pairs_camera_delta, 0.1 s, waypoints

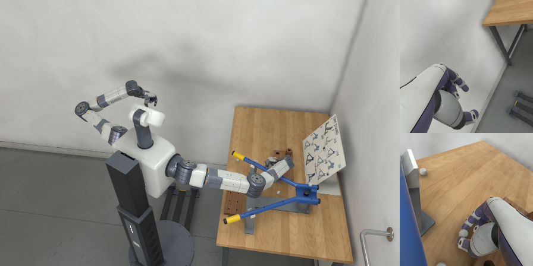R 412 232 2053, -24 71 66, -10 -69 72, 5, tips 15 31 124, 16 59 125, 6 44 71, -10 40 63, -21 39 58. L -306 -168 2114, 2 72 70, -68 52 -52, 24, tips 15 -19 124, 15 -74 125, 6 -43 74, -10 -40 66, -21 -39 60. Base. Camera 2425, -3 -72 -70

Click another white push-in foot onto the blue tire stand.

R: position x=+0 y=+0 z=+0 rotation rx=-0.2 ry=+0.7 rz=-0.3 grip=-5 thumb thumb_x=+1 thumb_y=+12 thumb_z=-3 index index_x=+2 index_y=-11 index_z=-4 middle middle_x=+1 middle_y=+0 middle_z=-4 ring ring_x=+0 ring_y=+0 ring_z=-4 little little_x=+1 little_y=+0 little_z=-3 | L: position x=+0 y=+0 z=+0 rotation rx=-0.2 ry=+0.5 rz=-0.3 grip=+1 thumb thumb_x=+0 thumb_y=+1 thumb_z=+0 index index_x=-1 index_y=+0 index_z=+1 middle middle_x=+0 middle_y=+0 middle_z=-1 ring ring_x=+0 ring_y=+0 ring_z=+0 little little_x=+0 little_y=+0 little_z=+0 | base forward=+0 left=+0 turn_left=+0.0
